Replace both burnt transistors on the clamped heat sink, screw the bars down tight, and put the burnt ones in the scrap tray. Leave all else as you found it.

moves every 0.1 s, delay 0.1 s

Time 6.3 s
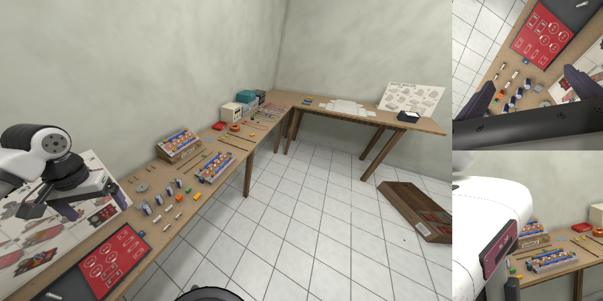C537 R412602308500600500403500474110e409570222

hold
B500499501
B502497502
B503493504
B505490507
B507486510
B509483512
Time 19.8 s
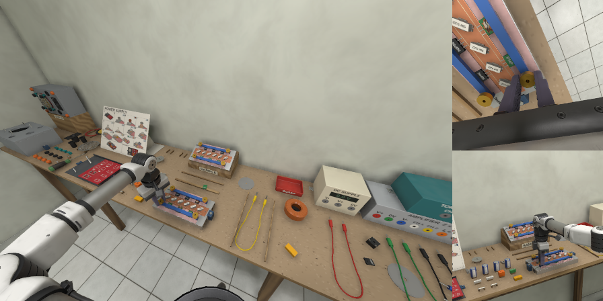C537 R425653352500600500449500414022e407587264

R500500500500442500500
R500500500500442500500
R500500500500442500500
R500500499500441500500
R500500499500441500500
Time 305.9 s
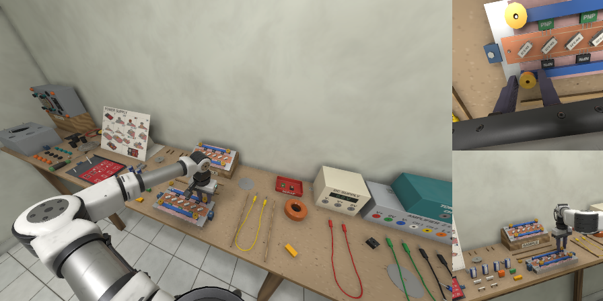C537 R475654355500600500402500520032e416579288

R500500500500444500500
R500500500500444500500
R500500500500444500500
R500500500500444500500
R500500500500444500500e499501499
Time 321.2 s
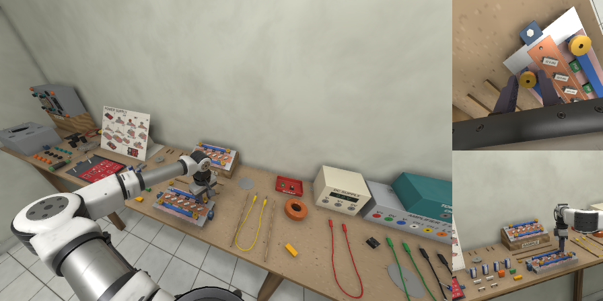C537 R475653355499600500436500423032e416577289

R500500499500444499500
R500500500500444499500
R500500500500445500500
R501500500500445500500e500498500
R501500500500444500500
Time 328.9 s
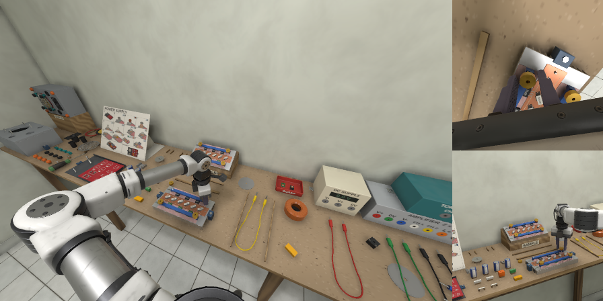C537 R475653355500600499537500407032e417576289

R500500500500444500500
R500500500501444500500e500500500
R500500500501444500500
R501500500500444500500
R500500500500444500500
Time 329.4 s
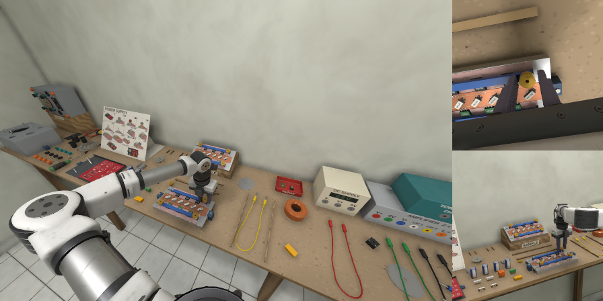C537 R475654355500600500598500479032e417576289

R500500500500444500500
R500500500500444500500
R500500500500444500500
R500500500500445500500
R500500500500445500500
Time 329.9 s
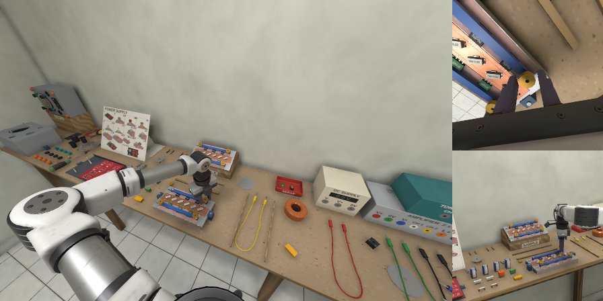C537 R475654355500600500572500570032e417574289

R500500500500444500500e500499500
R500500500500444500500
R500500500500448500500
R500500500500466500500
R500500500500486500500
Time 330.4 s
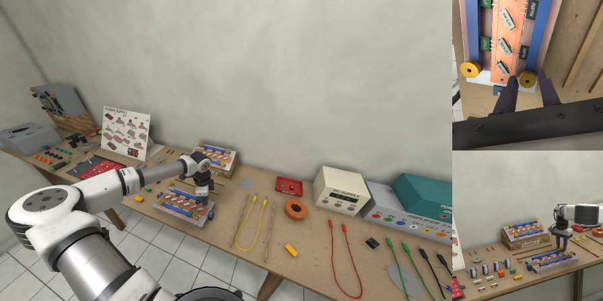C537 R475654355500600500487500599032e417572289

hold
R500500500500500500468
hold
hold
hold
hold
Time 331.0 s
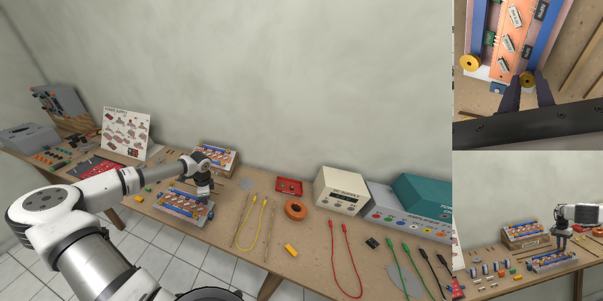C537 R475654355500600500481500598023e418572289

hold
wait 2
R500500500500522500500
R500500500500543500500
R500500500500555500500
R500500500500555500500
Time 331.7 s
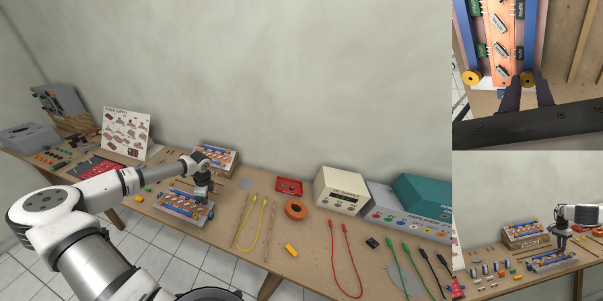C537 R475654355500600500519500598022e417572289

R500500500500556500500
R500500500500556500500
R500500500500556500500
R500500501500555500500
R500500501500555500500
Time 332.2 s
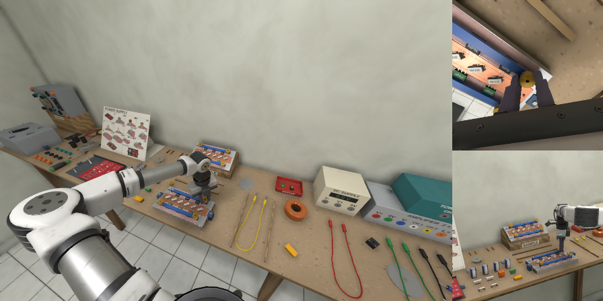C537 R475654355500600500592500539022e417574289

R500500501500556500500
R500500501500556500500
R501500501500556500500e499507500
R501500501500556500500
R501500501500556500500
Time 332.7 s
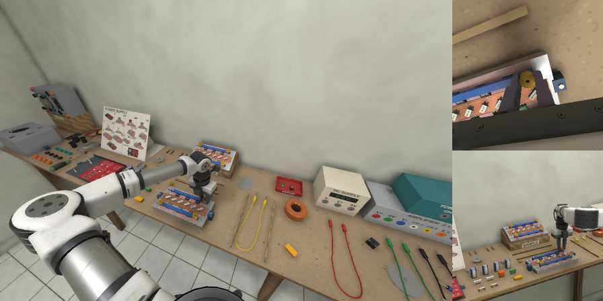C537 R475654355500600500584500445022e417576289

R501500500500556500500
R501500500500555500500
R501500500500555500500
R501500500500556500500
R501500500500556500500
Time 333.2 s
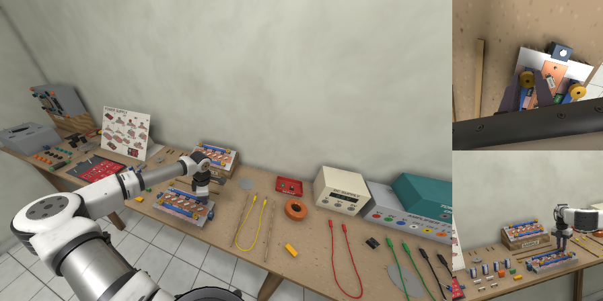C537 R475654355500600500502500400022e416577289

R501500500500556500500
R501500500500556500500
R501500500500556500500
R501500500500556501500
R501500500500556501500
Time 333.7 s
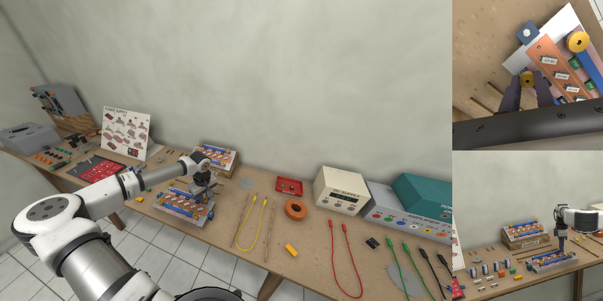C537 R475654355500600500418500443022e416578288

R501500500500556500500
R500500500500552500500
R500500500500534500500
hold
hold
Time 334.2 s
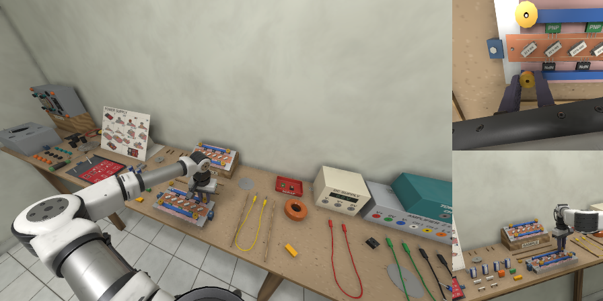C537 R475654355500600500402500518022e416578288

hold
R500500500500500500510
hold
hold
hold
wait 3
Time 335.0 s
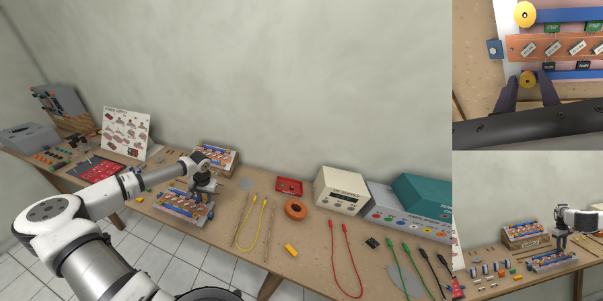C537 R475654355500600500402500518032e416578288

hold
R500500500500479500500e499503499
R500500500500457500500
R500500500500445500500
R501500500500444500500
R500500500500444500500
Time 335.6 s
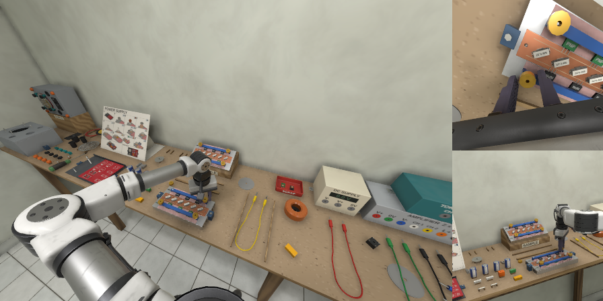C537 R475654355500600500408500462032e416578288

R500500500500444500500
R500500500500444500500
R500500500500444500500
R500500500500444500500e499501499
R500500500500444499500
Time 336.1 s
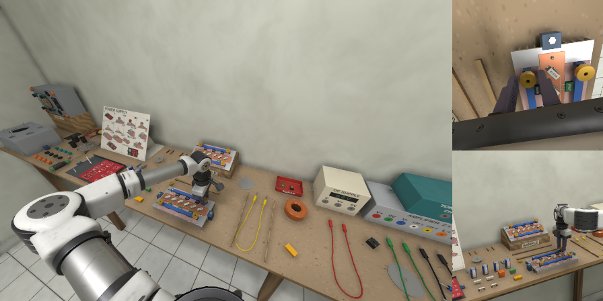C537 R474654355499600500481500402032e417577289

R501500500500444499500
R500500500500444500500
R500500499500445500500
R500500500500445500500
R500500500500444500500
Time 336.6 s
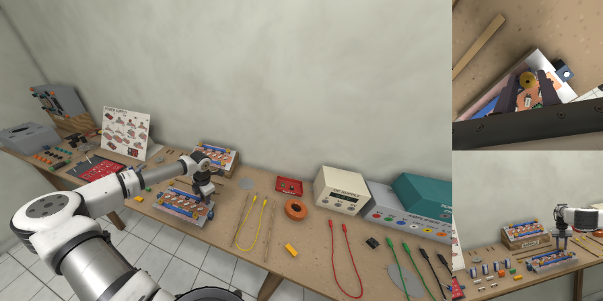C537 R475654355500600500571500429032e417576289

R500500500500447500500
R500500500500466500500
R500500500500486500500
hold
R500500500500500500468
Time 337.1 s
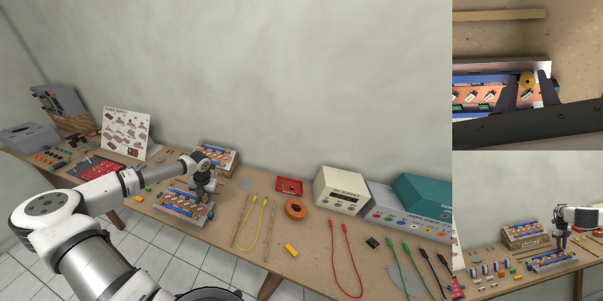C537 R475654355500600499598500483032e417575289

hold
hold
hold
hold
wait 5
R500500500500523500500
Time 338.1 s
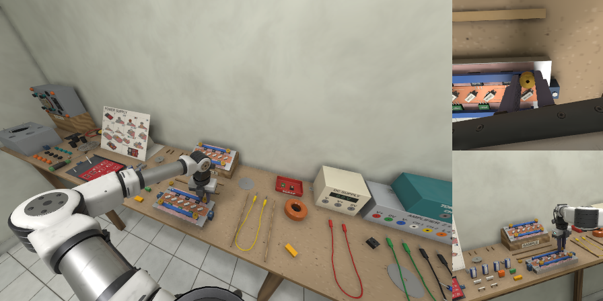C537 R475654355500600500598500482022e417575289

R500500500500545500500
R500500500500556500500e499506500
R500500500500553500500
R500500500500535500500
R500500500500515500500
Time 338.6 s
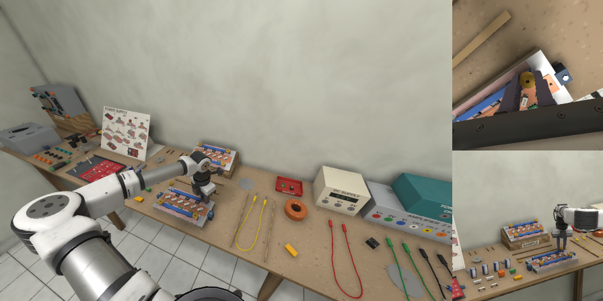C537 R475654355500600499566500425022e417577289

hold
hold
R500500500500522500500
R500500500500544500500
R500500500500556500500
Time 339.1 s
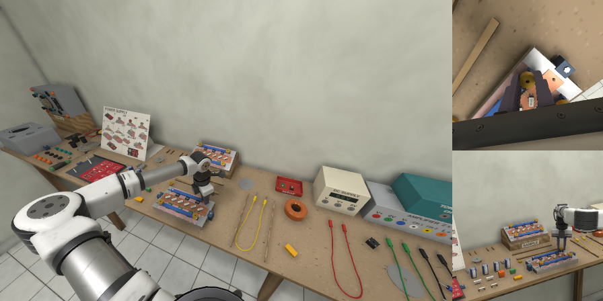C537 R475654355500600499547500412022e417577289

R500500500500554500500
R500500500500536500500
hold
hold
hold
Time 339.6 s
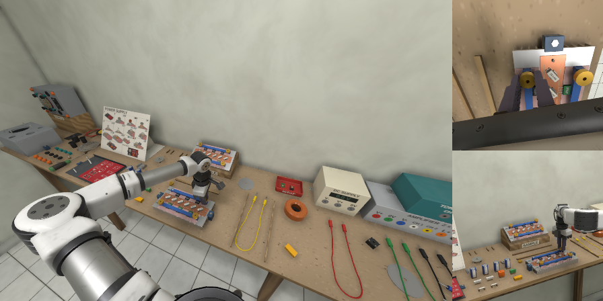C537 R475654355500600500480500402022e416577289

R500500500500513500500
R500500500500526500500
R500500500500533500500
R500500500500531500500
R500500500500521500500
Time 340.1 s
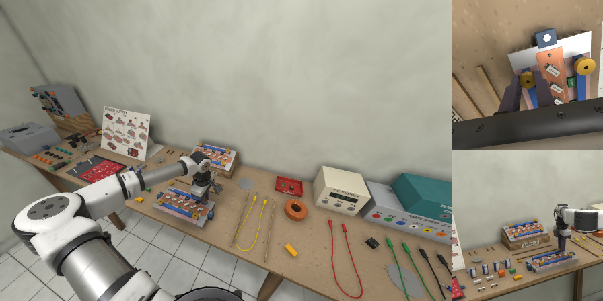C537 R475654355500600500454500411022e416578289

hold
hold
hold
R500500500500501500512
hold
hold
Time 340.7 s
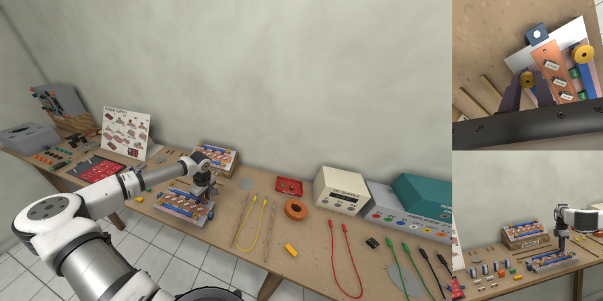C537 R475654355500600500439500420022e416578289

hold
hold
hold
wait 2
R496485503500492500500
R489473508500483500500
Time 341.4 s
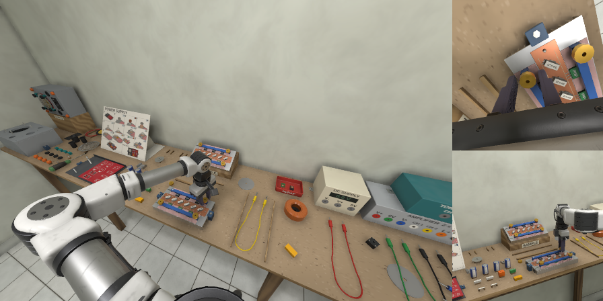C537 R475654355500600500439500421034e416578289

R475473517500473500500
R462485525500468500500
R454494530500465500500
R453498531500465500500
R454499531500465500500
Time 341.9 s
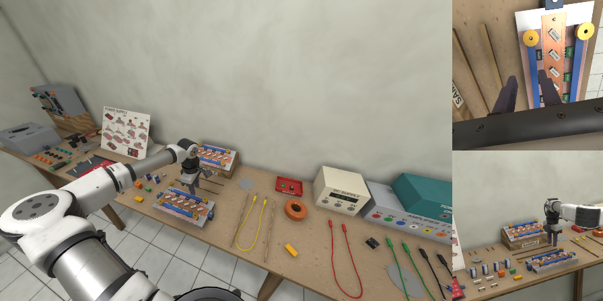C537 R461645364500600499480499402034e416573287

R454500531501465500500
R454500531501465500500
R454501531500465501500
R454505530500465501500
R458512528501466500500
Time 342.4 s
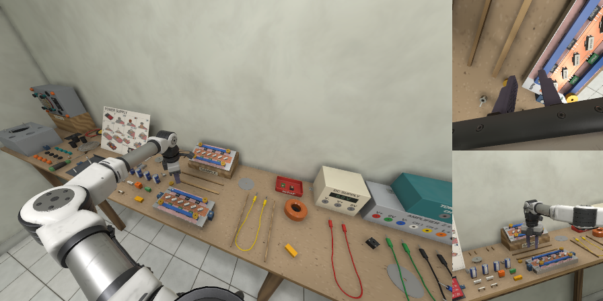C537 R437645380500600499541499409034e419575293

R470525520501471500500
R485534511500478501500
R495526504500488501500
hold
hold
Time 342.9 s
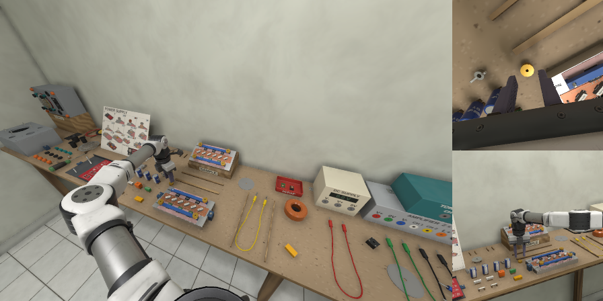C537 R424656388500600499577499436034e423583300

hold
R501511500
R501521500
R501522500
R501515500
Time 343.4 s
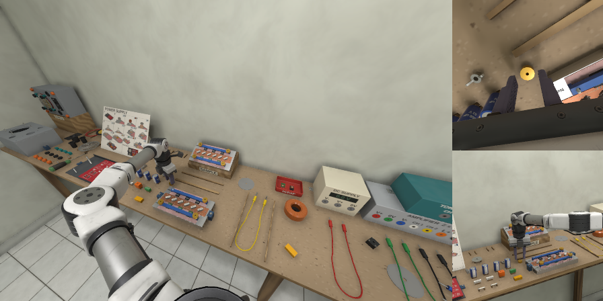C537 R424660388500600499577500436034e423585300

R501507500
hold
hold
R500500500500500500466
hold
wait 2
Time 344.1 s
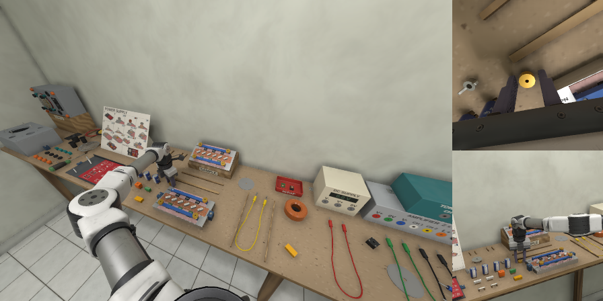C537 R424664388500600499577500436034e423587300

hold
hold
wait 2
R500492500500494500500
R500483500500486500500
R500473500500471500500
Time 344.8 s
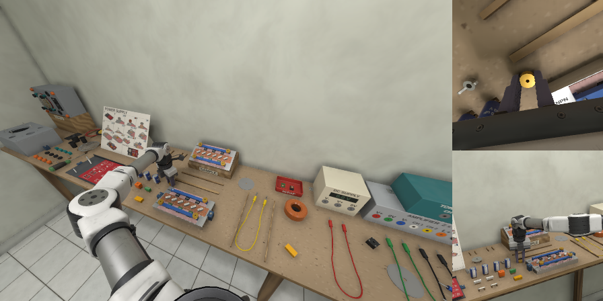C537 R424663388500600499578500438022e423586300

R500468499500458500500
R501465497500451500500
R503467493500449500500
R508476484500449500500e491483484
R513486475500449499500
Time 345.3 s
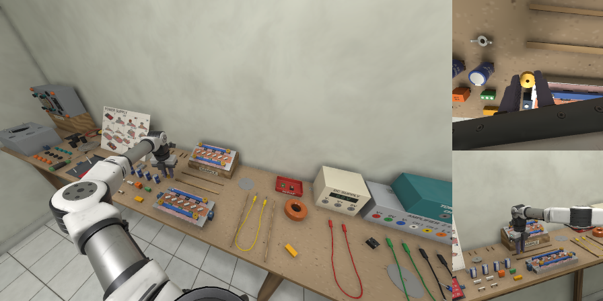C537 R425648387500600500600500503022e422576298

R515496470500449499500
R515503470500450499500
R513514475499457500500
R509521482499467500500
R505517491500481500500
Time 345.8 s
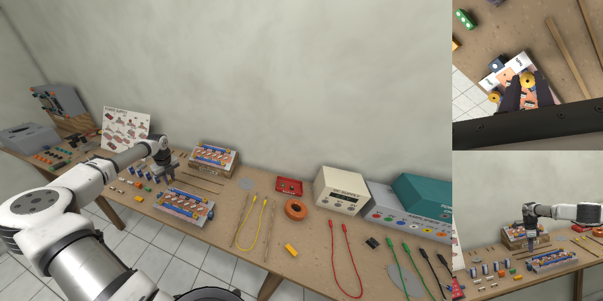C537 R431646374500600500563500578022e416570286

hold
hold
hold
hold
R500504500
R500507500
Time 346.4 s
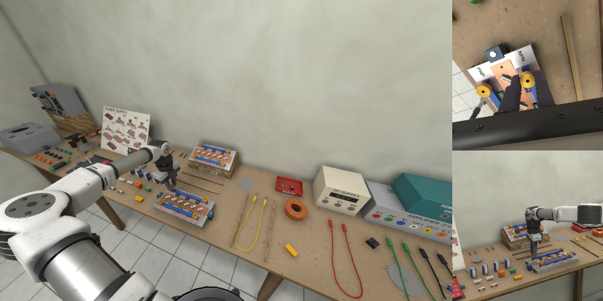C537 R433650371500600500549500587022e415571285

R500508500
R499507501
hold
R500503500
hold
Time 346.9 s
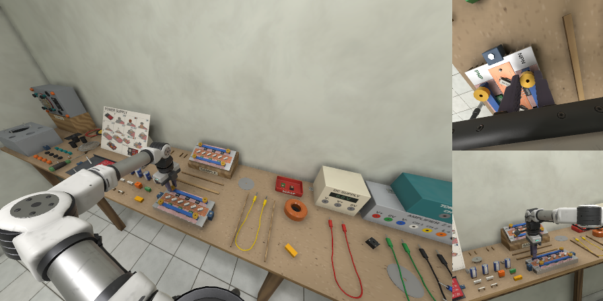C537 R432653372500600500549500587022e415572286

hold
R500503500500522500500
R500503500500543500500
R500503500500554500500
R500503500500555500500
R500503500500556500500
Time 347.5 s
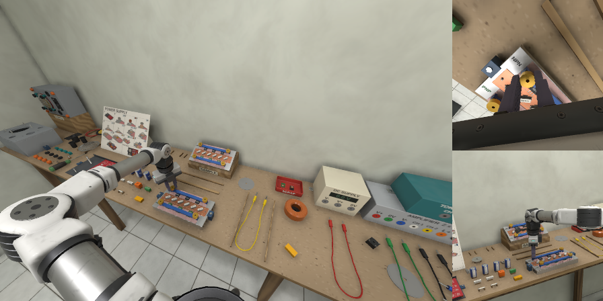C537 R433653372500600500583500555022e415574285

R500503500500556500500
R500503500500556500500
R500503500500556500500
R500503500500556501500
R500503500500556501500
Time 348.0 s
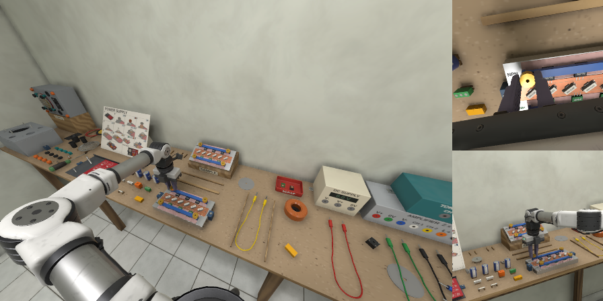C537 R433653372500600500593500463022e414576285

R500503500500556500500
R500503500500556500500
R499503500500556501500
R499503500500556501500
R499503500500556501500
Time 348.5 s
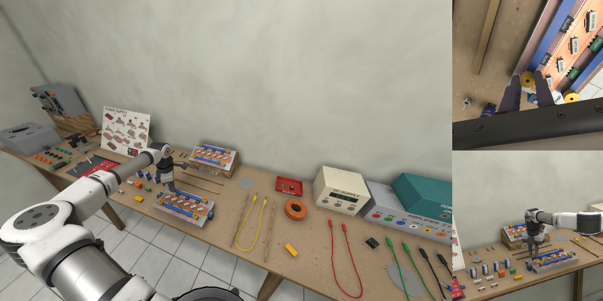C537 R433653372500600500522500402022e414579285

R500503500500556501500
R500503500500556501500
R499503500500556500500
R499503500500556500500
R499503501500556501500
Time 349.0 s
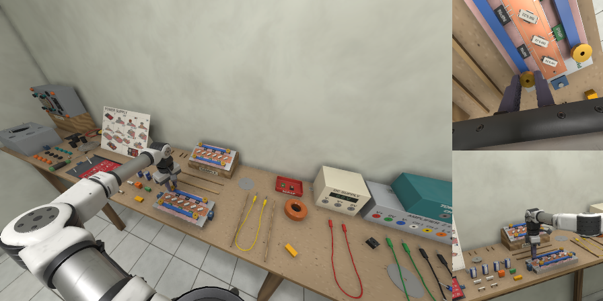C537 R433653372500600500432500427022e414580284

R500503501500556501500
R500503501500553500510
R499503501500535500500
hold
R500501500501503501500
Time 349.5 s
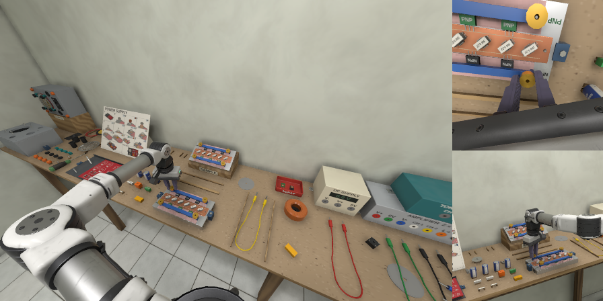C537 R432653372500600500400500505030e414582284

hold
hold
hold
R500500501500478500500
R500500500500456499500
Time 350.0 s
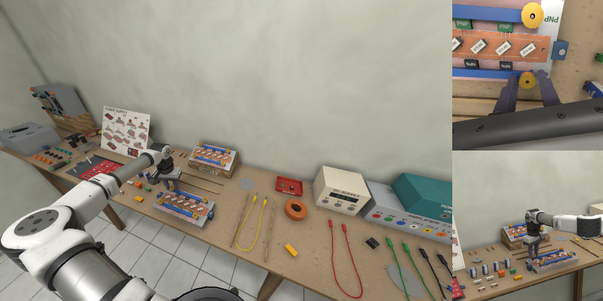C537 R433654371499600501400499508032e413582284

R500500500500445499500
R500500500500445500500
R500500500500444500500
R500500500500444500500
R500500500500444499500
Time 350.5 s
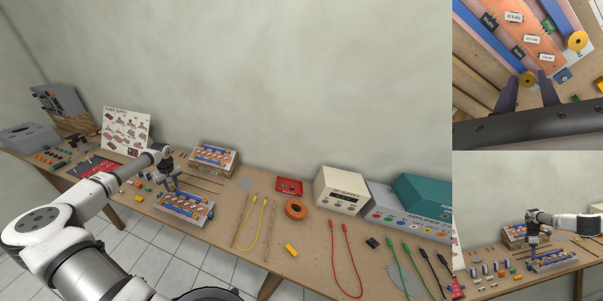C537 R433654372499600500430500428032e414580284

R501500500500445499500
R500500500500444500500
R500499500500444500500e500500500
R500499500500444500500
R500500499500444499500
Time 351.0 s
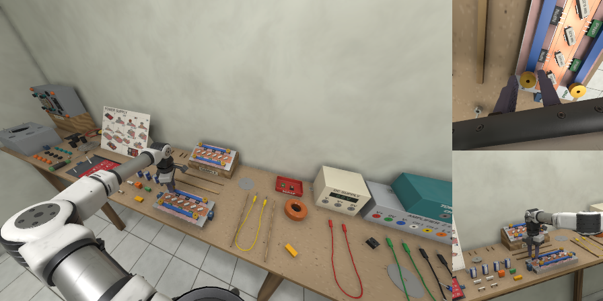C537 R433653372499600500521500402032e414579285

R500500500500444500500
R500500500500444500500
R500500500500445500500
R500500500500444500500
R500500500500444500500
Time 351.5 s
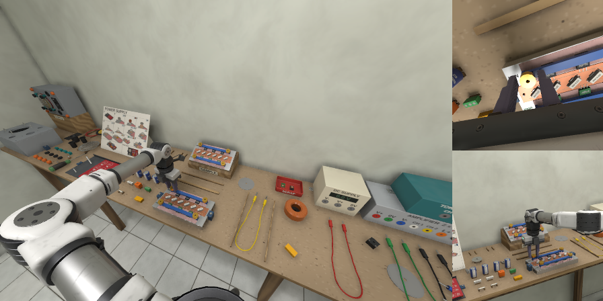C537 R433653371500600499593500463032e414577285

R500500500500444500500
R500500500500445500500
R500500500500444500500
R500500500500444500500
R500500500500444500500
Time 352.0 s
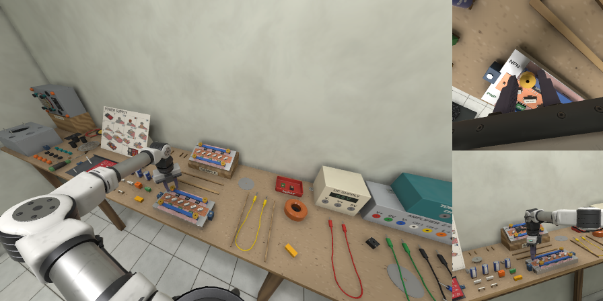C537 R433653372500600500582500557032e415574286

R500500500500444500500
R500500500500444500500
R500499500500445500500
R500499500500445500500
R501500500500444500500
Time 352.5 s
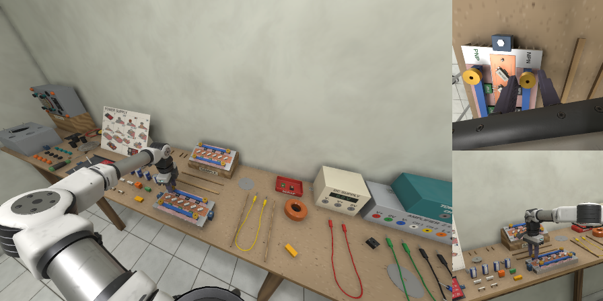C537 R432653371500600500499500600032e416570286

R500500500500447500500
R500500500500466500500
R500500500500486500500
hold
R500500500500500500468
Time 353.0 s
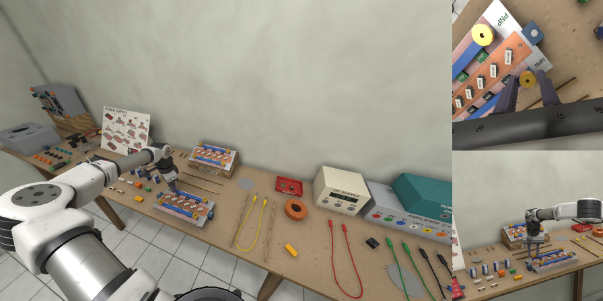C537 R433653372500600500435500576032e417567287

hold
hold
hold
hold
hold
hold
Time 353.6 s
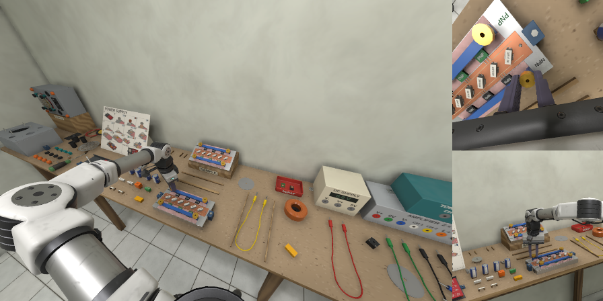C537 R433653372500600500435500576022e417567287

hold
R499500500500522500500
R500500500500544500500
R500500500500555500500
R500500500500555500500
R499500500500556500500
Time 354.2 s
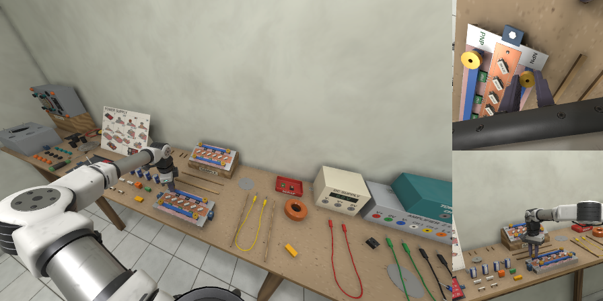C537 R433653372500600500487500599022e417569286

R499500500500556500500
R499500500500556500500
R500500500500555500500
R500500501500555500500
R500500501500556500500
